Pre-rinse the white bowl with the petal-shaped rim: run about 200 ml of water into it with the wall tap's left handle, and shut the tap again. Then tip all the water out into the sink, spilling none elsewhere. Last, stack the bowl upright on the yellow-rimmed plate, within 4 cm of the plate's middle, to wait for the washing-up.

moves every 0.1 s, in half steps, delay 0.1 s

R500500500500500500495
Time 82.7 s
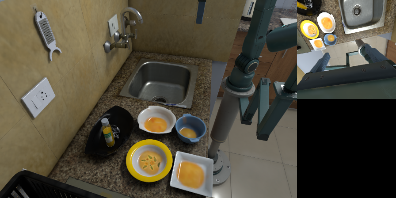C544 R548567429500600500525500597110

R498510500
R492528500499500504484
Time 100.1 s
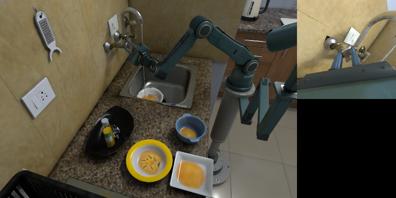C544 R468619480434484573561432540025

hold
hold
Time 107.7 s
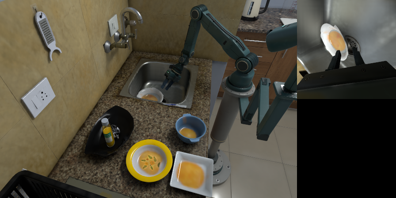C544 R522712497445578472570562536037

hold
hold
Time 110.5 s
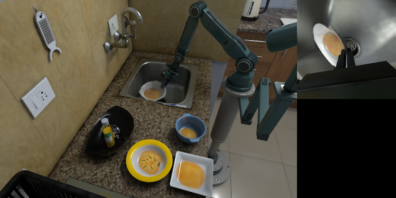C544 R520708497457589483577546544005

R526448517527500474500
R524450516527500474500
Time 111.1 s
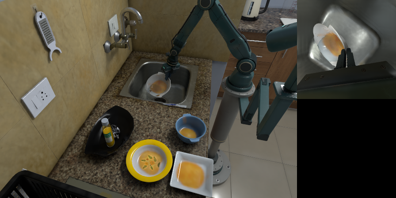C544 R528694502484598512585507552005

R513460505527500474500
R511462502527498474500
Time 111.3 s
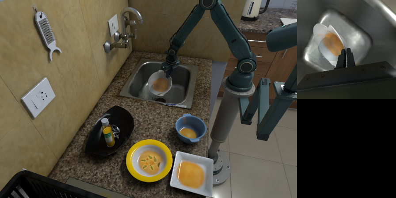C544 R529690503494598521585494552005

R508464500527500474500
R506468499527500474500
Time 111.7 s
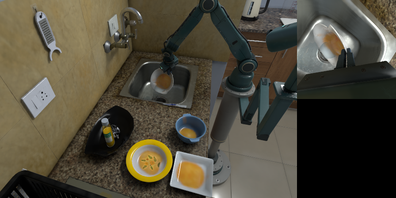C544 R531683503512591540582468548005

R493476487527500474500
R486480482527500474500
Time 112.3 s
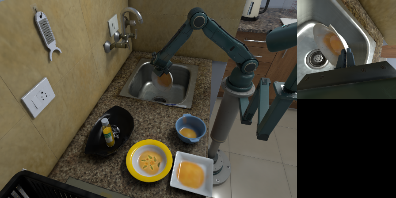C544 R526676497535570563568435534005

R484496483514500487500
R492498491
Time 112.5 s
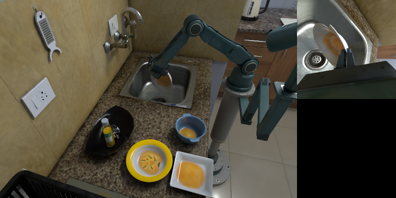C544 R524676495538564567564429531005

R497498496504500497500
hold
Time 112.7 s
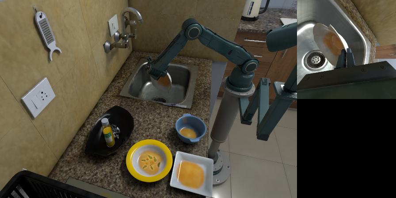C544 R524675494540562568563428529005

hold
hold
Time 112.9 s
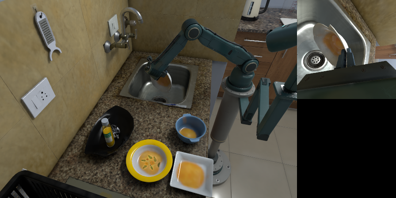C544 R524675494540561568562427529005

R498496498493498505500
R495492495486496511500
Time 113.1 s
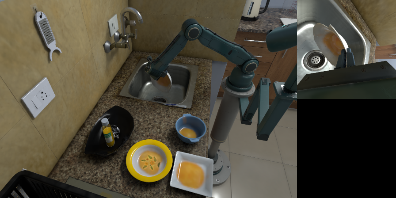C544 R524675494539562568563428529005

R492486491477496517500
R489484488469494520500
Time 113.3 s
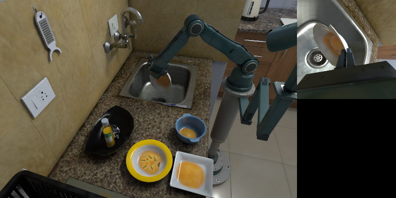C544 R523674493535567565565433535005

R489480484462492524500
R486478482460490526500
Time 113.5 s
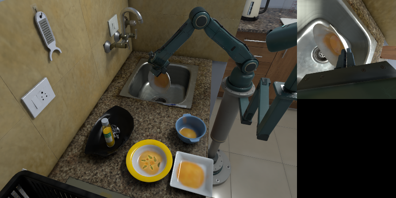C544 R522673492528577557569442544005

R486476482460490526500
R486476482460492526500
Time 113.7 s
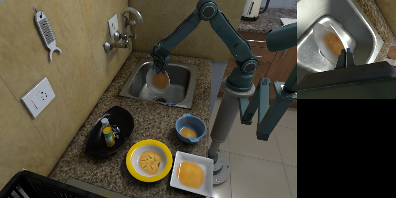C544 R520671490519587546572456553005

R488476480460492526500
R486474480460490526500
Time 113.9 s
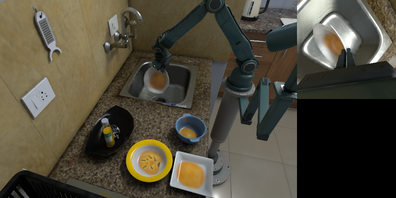C544 R519668488509594534574471561005

R487474476460490526500
R485472468458490527500
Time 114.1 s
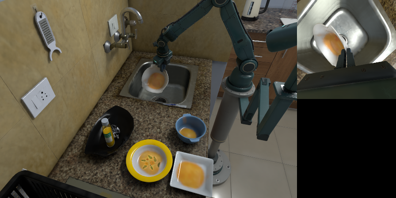C544 R518666486499598521573487566005

R485474456460488524500
R484476442460486524500
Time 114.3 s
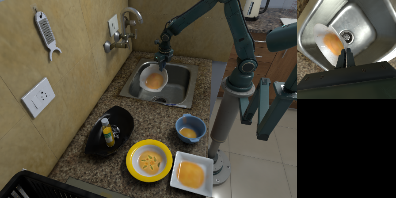C544 R516663482490599506572503570005

R486478419460484524500
R487478403462482522500
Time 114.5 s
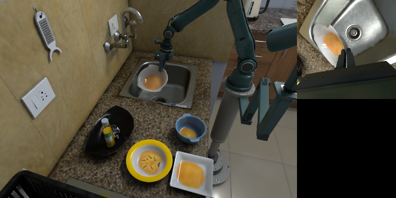C544 R515661476481598492567519572005

R488482388465482519500
R486486380467482517500
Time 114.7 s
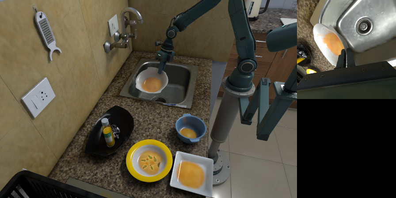C544 R513658466475594478561533573005

R487490376470480514500
R490492380474480513500
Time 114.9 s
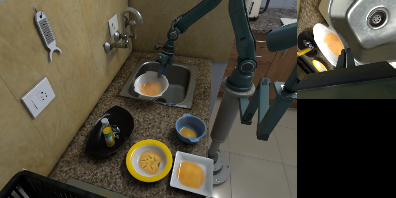C544 R512657453471590466554544572005

R492492377478482511500
R492494377482484510500
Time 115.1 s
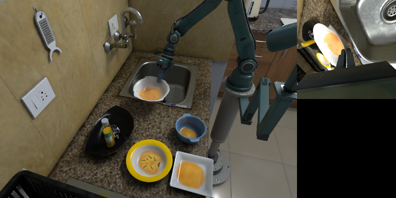C544 R511656441470585457547552571005

R490496380485486507500
R491496382489486506500
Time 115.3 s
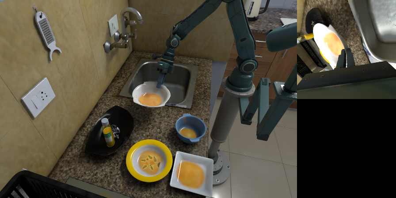C544 R510656429471582450542558570005

R491496384493486504500
R493498385496488503500
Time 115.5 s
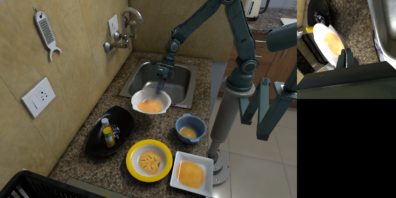C544 R509655417472580446537561570005

R494498387498490500500
R494498387498490500500
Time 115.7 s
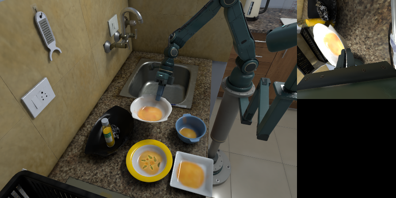C544 R509655405474579445534561571005

R491500385498488500500
R494500387498488502500
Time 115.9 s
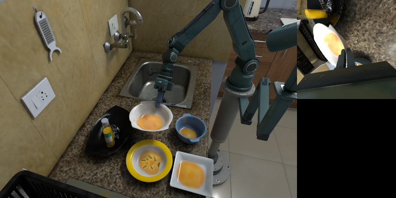C544 R508655393476579444532561572005

R492502389498490500500
R491508394500492500500
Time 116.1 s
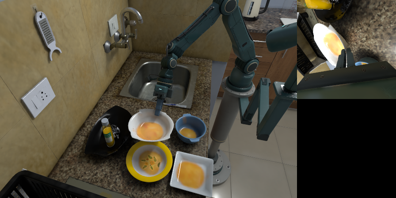C544 R507655382478579443528561574005

R491522406500494500500
R491534422498496502500
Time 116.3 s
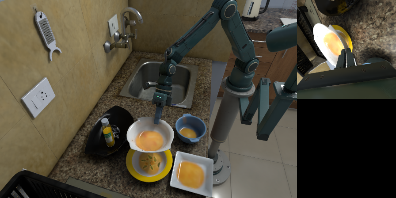C544 R506656371480579442527561575005

R489536447
R491532465498498500500
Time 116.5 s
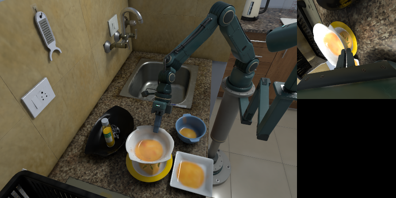C544 R505660364480579442525561575005

R496518482
R499506494
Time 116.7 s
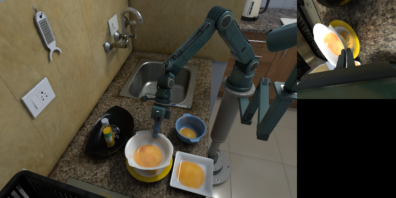C544 R504664361481579442525562575005

hold
hold
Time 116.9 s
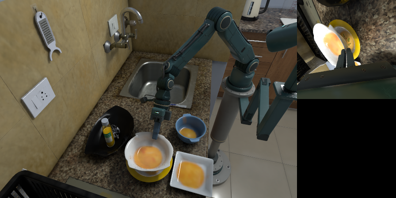C544 R504664360481579441525562575005

R500512500500500500500
R500526500502500500500
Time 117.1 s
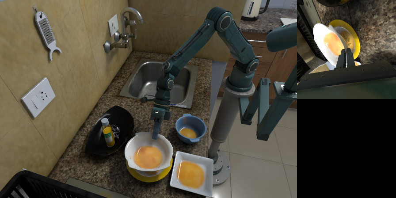C544 R504664360481579441525562575005

R500538500504500499500
R500538498504500499500
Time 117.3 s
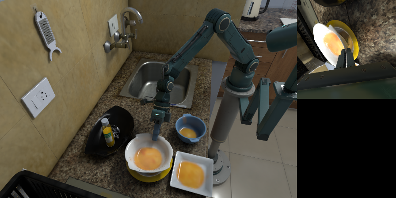C544 R504667360481580442525561575005

R500530498
R500522500
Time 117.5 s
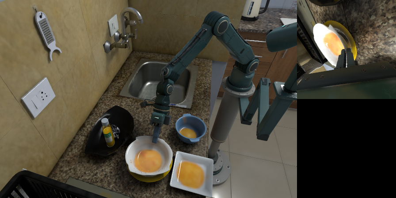C544 R504671360481580444525559576005

hold
hold
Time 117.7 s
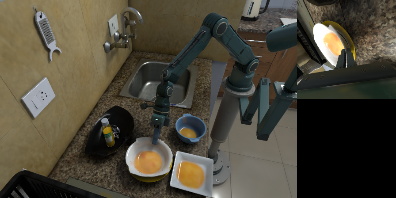C544 R504673360481580444525559576005

R500500500
hold
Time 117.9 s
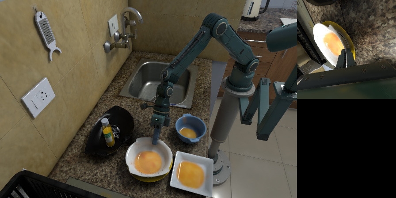C544 R504673360481580444526559576005

hold
R500500500500500500510
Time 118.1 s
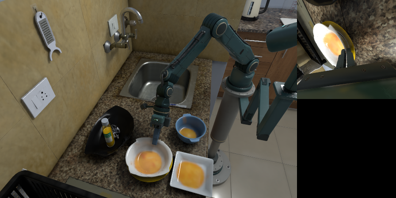C544 R504673360481580444526559576005

R500500500500500500508
hold
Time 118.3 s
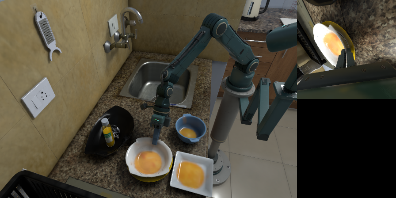C544 R504673360481581444526559576005

hold
hold
